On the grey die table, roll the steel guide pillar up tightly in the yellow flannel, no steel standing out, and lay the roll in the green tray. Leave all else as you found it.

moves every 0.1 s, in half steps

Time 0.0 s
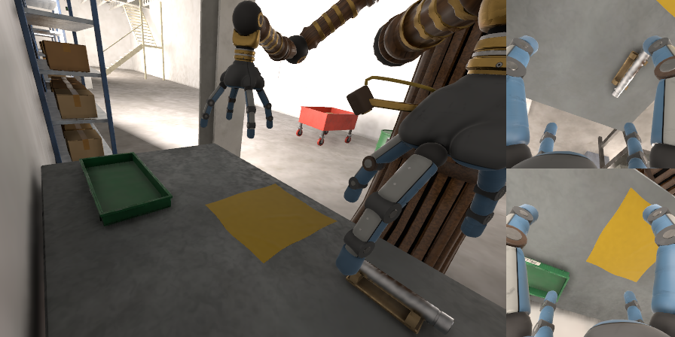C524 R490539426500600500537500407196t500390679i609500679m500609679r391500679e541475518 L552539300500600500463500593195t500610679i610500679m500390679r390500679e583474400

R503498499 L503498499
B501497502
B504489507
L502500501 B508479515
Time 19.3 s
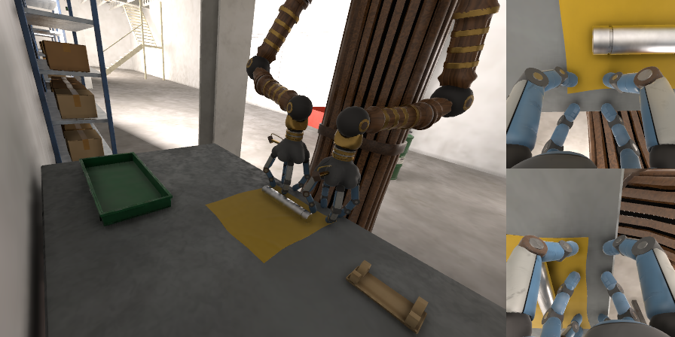C524 R538594434500600500599500490060t500460679i540500679m500540679r460500679e503498528 L567594398500600500400500510060t500540679i540499678m500460679r460500679e660504439

R501506501500498500500
Rm500501500r499500500
Rt500503500i497500500m500498500r502500500 Lt500498500i498501500m500502500r502500500
R500508497t500505500i495500500m500496500r504500500 L499510501t500496500i496501500m500505500r504500500
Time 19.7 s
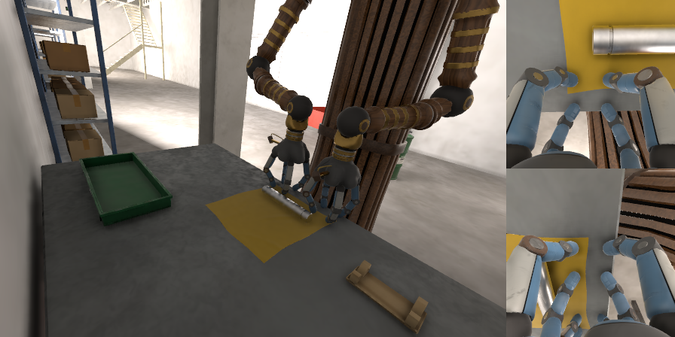C524 R538594434499600500600501491060t500460679i540500679m500540679r460500678e502498528 L567594398500600500400500510060t500540679i540500678m500460679r460500679e660504440

R501510493 L494512503t500496500
R500510492t500504500i495500500m500496500r504500500 L492512503t500496501i497500501r504500501
R498510490t500504501i496500501m500496501r504500501 L492512503t500497501i497500501m500504501r504501501
R500510489t500503501i496500501 L492512503t500497501i497500501r503501501
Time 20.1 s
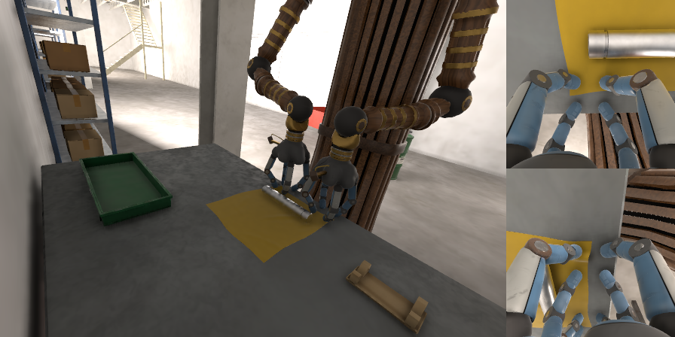C524 R537594432499600500600501491046t500468678i534500678m501534678r467500678e503498527 L565594398500600500400500510048t500532678i534499678m500465678r466499678e659505439

R500510489t500503501i496500501m499497501r503500501 L492512503t500497501i497501501m500504501r504501501
R500510489t500504501i495500500m499496501r503500501 L490512502t500497501i497501501m500504501r504501501
R498510487t500504501i495500500m499496501r503501501 L489512503t500497501i497501501m500504501r504501501
R498510487t500504501i495500500m499496501r503501501 L489512503t500497501i497501501m500505500r504502500
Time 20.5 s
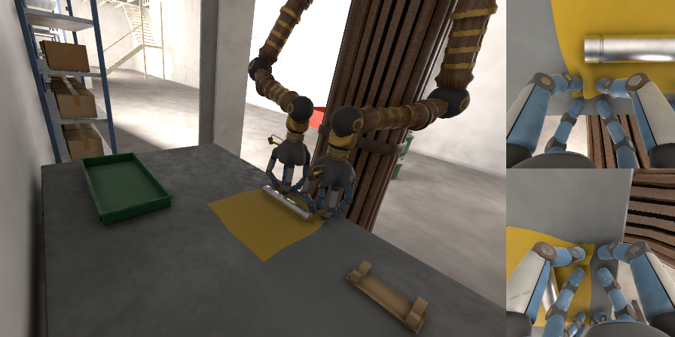C524 R537594430500600500600501491035t500474678i529500679m501529678r472499678e505499525 L563594398500600500400500510038t500526678i529499678m500469679r471498678e657505438

R498510490t500504500i495500500m498496500r503500500 L489512503t500497501i496501501m500505500r504502500
R498510490t500503501m498496501r503500501 L489512503t500497501i497501501m500505500r504502501
R498510490t500503501i496500501m498496501r503500501 L489512503t500498501i497501501m500504501r503501501
R500508492t500502501i496500501m499497501r503500501 L492512503t500498501i497501501m500504501r503501501
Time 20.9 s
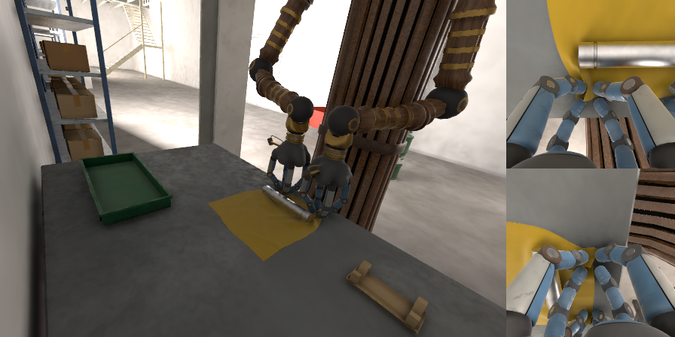C524 R537594428500600500600500491020t500482678i523500678m501521678r479500678e506500523 L561594398500600500400500510023t500518677i522499678m500476678r479499678e655506438

R500510494t500503501i496500501m499496501r503500501 L494512503t500498501i497501501m500504501r503501501
Rt500503501i495500501m499496501r503500501 Lt500498501i497501501m500504501r503501501
R500510497t500503501i496500501m499496501r503500501 Lt500498501i497501501m500504501r503501501
Rt500504500i495500500m499496500r504500500 Lt500497501i497501501m500504501r504501501
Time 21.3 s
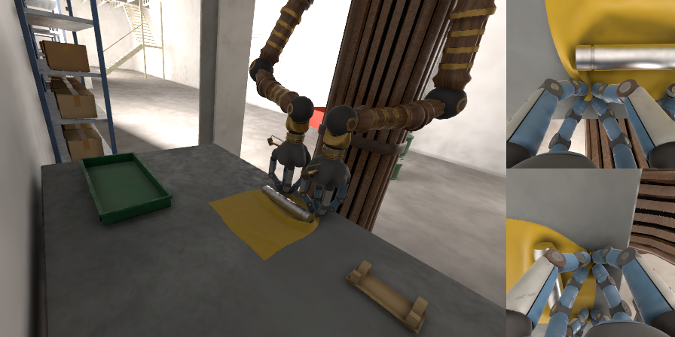C524 R537594427500600500600500491010t500486679i517500679m501516679r484500679e506500523 L560594398500600500400500510013t500514678i517500678m500482678r483499678e654506437

Rt500504500i495500500m499495500r504500500 Lt500497501i497500501m500504501r504501501
Rt500504500i495500500m499495500r504500500 Lt500497501i497500501m500504501r504501501
Rt500499500i495500500m499495500r499499500 Lt500496500i498501500m500505500r505501500
Rt500498500i494500500m500495500r499499500 L503514503t500495500i501501500m500506500r506501500
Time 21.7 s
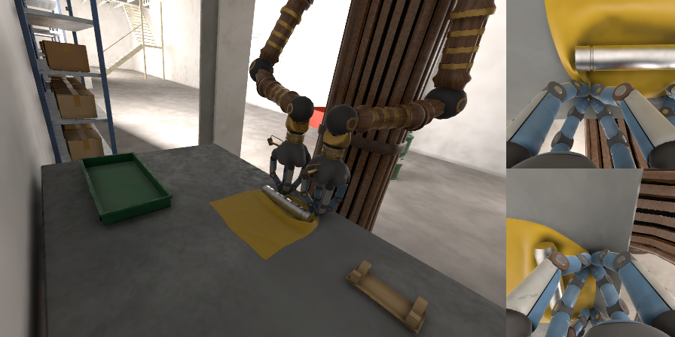C524 R537594427500600500600500491003t500489679i512500679m500511679r486501679e506500523 L559594398500600500400500510006t500511679i515499679m500486680r487499680e654506437

Ri494500500m500494501 Lt500500499m500507499r506501499
Ri493500502m500493502 Lm500507499r505501500
Rt500505498i490501498m501491498r506500497 Lm499509501r501501499
Rt500515492i481501486m502481486r519501489 Lm499508500
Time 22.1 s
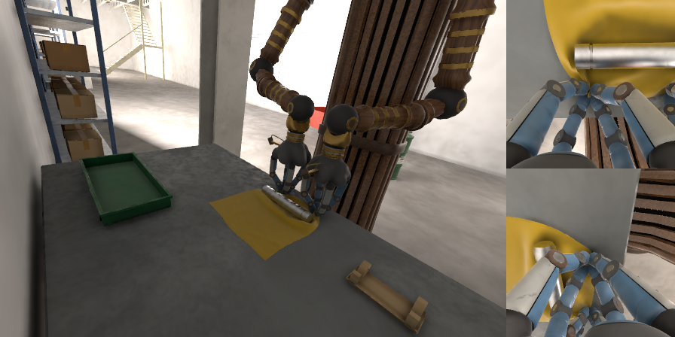C524 R537593427500600500600500491003t500485680i507498683m497508682r484499679e506500523 L560594399500600500400500510001t500513679i517500680m501492681r490501681e654506437

R496516501t500523486i471502474m503470475r530501480 L500514500t500491495i487500493m499511491r515499491
R493504502t500525484i467502470m503466472r532501478 L500504497t500481489i476500485m499520481r529498482
R489488500i467501473e497498509 L500490492t500474484i468500478m499530472r537498474
R486472500i467501474 L498476487t500477485i470501480m498531474
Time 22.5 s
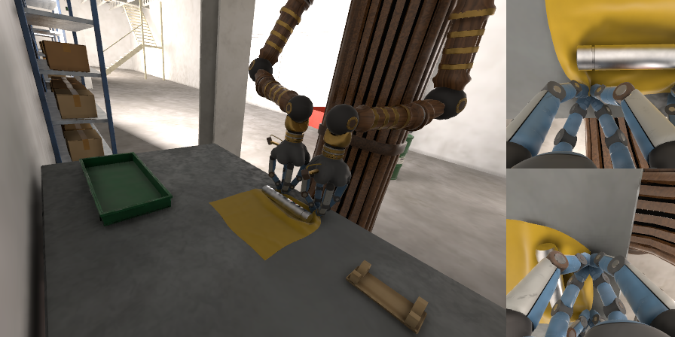C524 R536593427500600500600500491000t500488679i508499680m498508680r487500678e505500524 L560593397500600500400500510000t500511679i513498677m502492680r491500679e654506437

R487464502 L498466487i471502480
R487464502 L498464484
R482468499 L496468482
R486482500 L496482487
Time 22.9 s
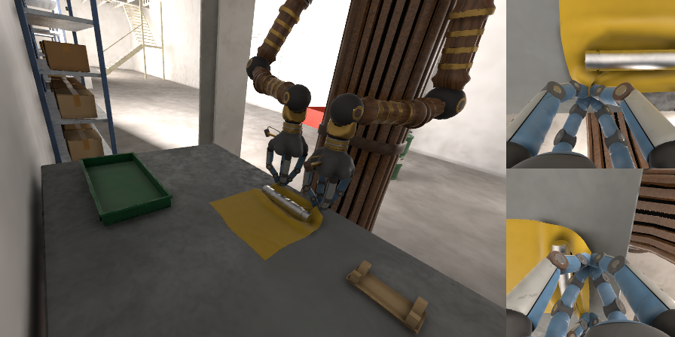C524 R533586427500600500600500491000t500488679i508500680m498508680r487500678e502498525 L559587394499600500401499510000t500511679i514498677m502492680r491500679e653506437

R494496503 L498494493
hold
hold
Rm502466474
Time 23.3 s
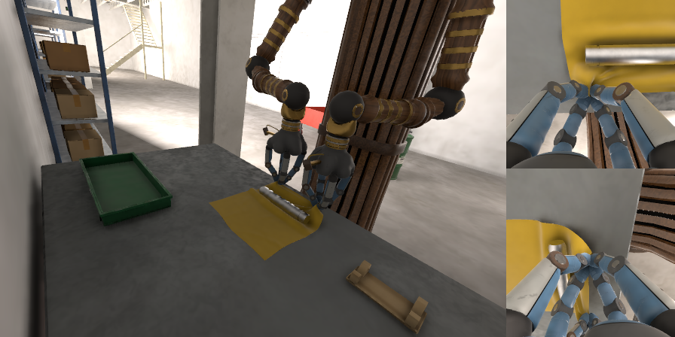C524 R532585426500600500600500491000t500489679i508500680m498508680r487501678e502498525 L558585393499600500401499510000t500511679i514498677m502492680r491500679e652506437

hold
hold
hold
hold
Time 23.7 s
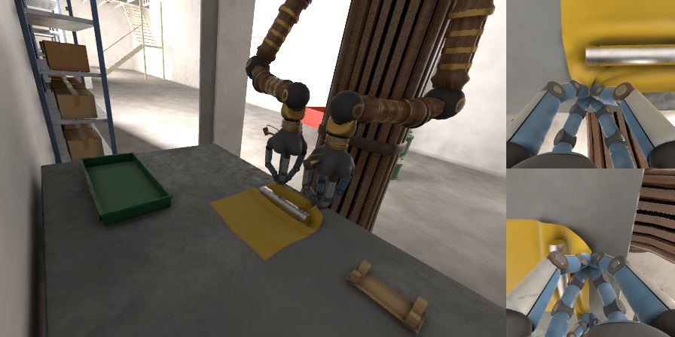C524 R532585426500600500600500491000t500489679i508500680m498508680r487501678e502498525 L558585393499600500401499510000t500511679i514498677m502492680r491500679e652506437

hold
hold
hold
hold
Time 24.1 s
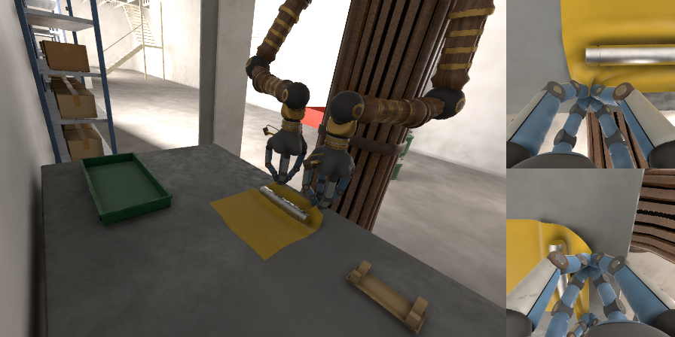C524 R532585426500600500600500491000t500489679i508500680m498508680r487501678e502498525 L558585393499600500401499510000t500511679i514498677m502492680r491500679e652506437

hold
hold
hold
hold
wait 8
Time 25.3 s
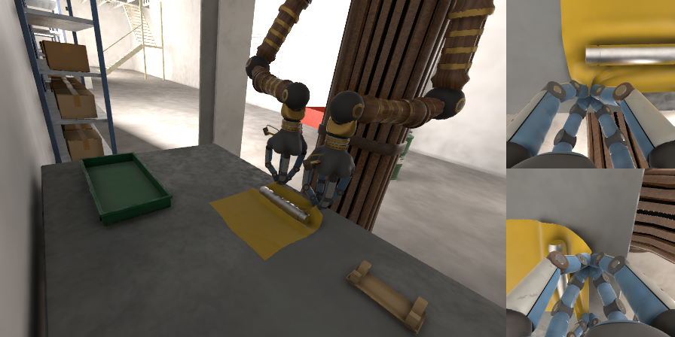C524 R532585426500600500600500491000t500489679i508500680m498508680r487501678e502498525 L558585393499600500401499510000t500511679i513498677m502492680r491500679e652506437

hold
hold
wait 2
R484496493 L490494487
R471492481 L477490475
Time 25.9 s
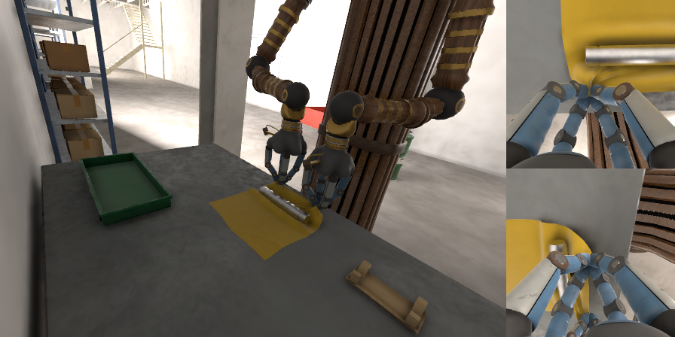C524 R532585426500600500600500491000t500489679i508500680m498508680r487501678e502498524 L558585393500600500401499510000t500511679i513498677m502492680r491500679e651507437

R466492475e504504484 L470492471
R464494476 L470494471
R466498478 L470496471
R466502478 L471500472
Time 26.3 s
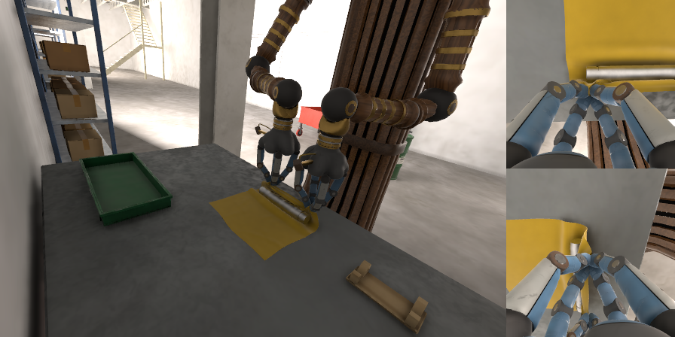C524 R524583420500600500600500491000t500489679i508500680m498508680r487501678e502498520 L551584387499600501401499510000t500511679i514498677m502492680r491500679e643509433

R469506478 L473506473
R469508481 L473508473
R469508481 L474508475
R469508481 L477508475
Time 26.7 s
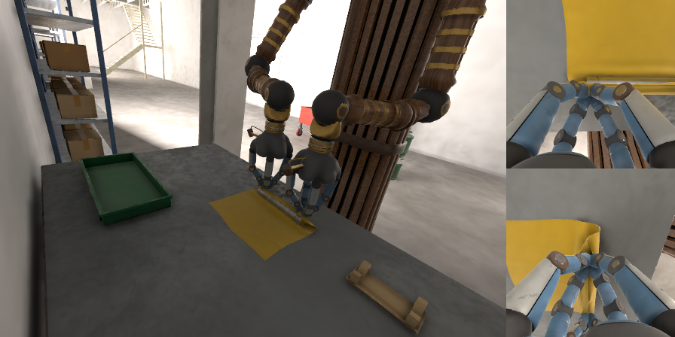C524 R517585414500600500600500491000t500489679i508500680m498508680r487501678e501498516 L543585381500600501401500510000t500511679i513498677m502492680r491500679e635509430

R471506481 L477506475
R473506482 L477504478
R474508486 L479508479
R477510486 L484512482
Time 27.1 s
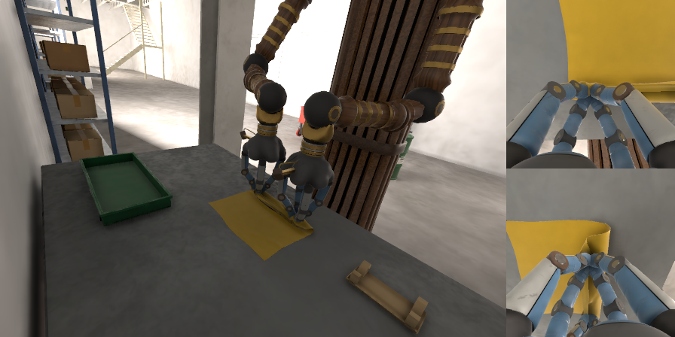C524 R512586410500600500600500491000t500489679i508500680m498508680r487501678e500497511 L537586377500600500401500510000t500511679i514498677m502492680r491500679e629510427

R484506493 L493510487
hold
R499500504
hold
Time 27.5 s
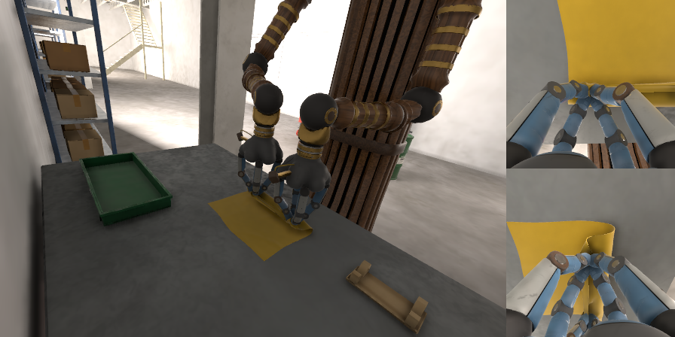C524 R510587408500600500600500491000t500489679i508500680m498508680r487501678e499496510 L536587375500600500401499510000t500511679i514498677m502492680r491500679e627510426

hold
hold
hold
Rt500521486i468500476m502467475r530499480 Lt500479486i472502481m498531477r533500476
Rt500512491i481500484m502480484r519499487 Lt500488491i482502488m498518485r520500485
